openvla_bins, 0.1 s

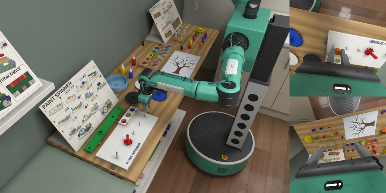R 375 -636 1692, 1 73 68, -45 61 -65, 110. L 12 61 1295, 1 73 69, -44 62 -65, 20. Base. Camera 1050, 0 -73 -68

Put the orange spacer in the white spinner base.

128 128 128 128 128 128 255 120 138 127 128 128 128 0 128 128 128
